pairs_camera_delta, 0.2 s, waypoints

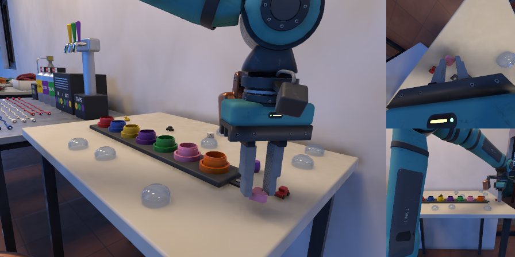R 92 82 334, -4 97 23, -98 1 -19, 24. Camera 191, 4 -97 -23

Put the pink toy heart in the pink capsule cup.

position x=-20 y=-42 z=+26 rotation rx=+0.0 ry=+0.3 rz=+0.2 grip=-3
